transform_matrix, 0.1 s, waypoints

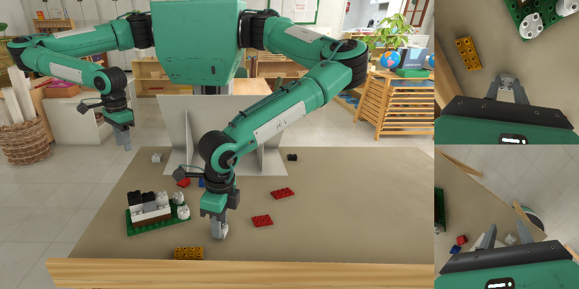R 452 -150 847, -1 0 -100, -49 -87 0, 46. L 644 221 760, 0 0 -100, -99 10 0, 30. Base. Camera 1081 336 1211, -86 -23 -45, -25 97 -1
right matrix: 0.872 -0.489 -0.006 0.452 -0.489 -0.872 0.001 -0.150 -0.006 0.002 -1.000 0.847; gripper: 0.046
left matrix: -0.102 -0.995 0.003 0.644 -0.995 0.102 -0.002 0.221 0.001 -0.003 -1.000 0.760; gripper: 0.030
base: 0.000 0.000 0.000

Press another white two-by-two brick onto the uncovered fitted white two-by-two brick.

right matrix: 0.876 -0.482 -0.006 0.452 -0.482 -0.876 0.001 -0.151 -0.006 0.002 -1.000 0.847
left matrix: 0.096 -0.995 0.005 0.635 -0.995 -0.096 -0.002 0.177 0.003 -0.005 -1.000 0.810; gripper: 0.017
